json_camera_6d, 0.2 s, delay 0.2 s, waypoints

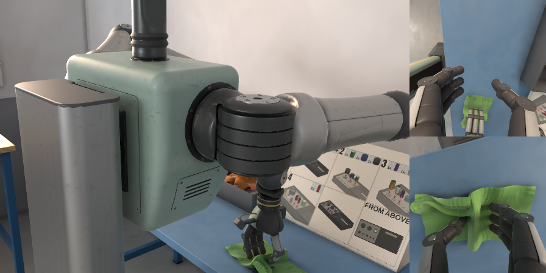R 155 314 1107, -4 95 31, -53 -28 80, 40, tips 0 -29 145, 23 28 147, 0 29 147, -23 29 147. L -12 139 1256, -3 95 30, 76 -18 63, 52, tips 0 36 145, 23 -34 147, 0 -34 147, -23 -34 147. Base. Camera 647, 2 -95 -30
{"right": {"position": [0.155, 0.314, 1.107], "rotation": [-0.844, 0.135, -0.519, -0.535, -0.276, 0.799], "gripper": 0.040, "thumb": [0.000, -0.029, 0.145], "index": [0.023, 0.028, 0.147], "middle": [0.000, 0.029, 0.147], "ring": [-0.023, 0.029, 0.147]}, "left": {"position": [-0.012, 0.139, 1.256], "rotation": [-0.651, -0.241, 0.720, 0.759, -0.175, 0.627], "gripper": 0.052, "thumb": [0.000, 0.036, 0.145], "index": [0.023, -0.034, 0.147], "middle": [0.000, -0.034, 0.147], "ring": [-0.023, -0.034, 0.147]}, "base": [0.000, 0.000, 0.000]}

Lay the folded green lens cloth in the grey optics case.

{"right": {"position": [0.155, 0.316, 1.106], "rotation": [-0.844, 0.138, -0.518, -0.536, -0.269, 0.801], "gripper": 0.037, "thumb": [0.000, -0.027, 0.145], "index": [0.023, 0.026, 0.147], "middle": [0.000, 0.028, 0.146], "ring": [-0.023, 0.027, 0.147]}, "left": {"position": [-0.012, 0.139, 1.256], "rotation": [-0.651, -0.242, 0.720, 0.759, -0.175, 0.627], "gripper": 0.052, "thumb": [0.000, 0.036, 0.145], "index": [0.023, -0.034, 0.147], "middle": [0.000, -0.034, 0.147], "ring": [-0.023, -0.033, 0.147]}, "base": [0.000, 0.000, 0.000]}
